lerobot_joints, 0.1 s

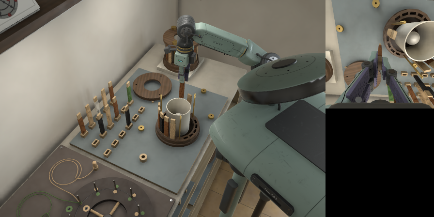R joints 69 112 -57 107 -57 112 22, 599 -59 1081, 0 0 -100, -49 87 0, 7. Torso joints 601. Base. Camera -141 603 1916, 56 -42 -72, -60 -80 0
{"j1.pos": 69.3, "j2.pos": 112.4, "j3.pos": -56.9, "j4.pos": 106.7, "j5.pos": -56.7, "j6.pos": 111.6, "j7.pos": 21.7, "grip.pos": 6, "t1.pos": 601.2, "forward.pos": 0.0, "left.pos": 0.0, "turn_left.pos": 0.0}

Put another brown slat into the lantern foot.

{"j1.pos": 72.0, "j2.pos": 113.4, "j3.pos": -55.7, "j4.pos": 109.9, "j5.pos": -54.0, "j6.pos": 110.7, "j7.pos": 17.5, "grip.pos": 0, "t1.pos": 600.6, "forward.pos": -0.1, "left.pos": -0.2, "turn_left.pos": 0.0}
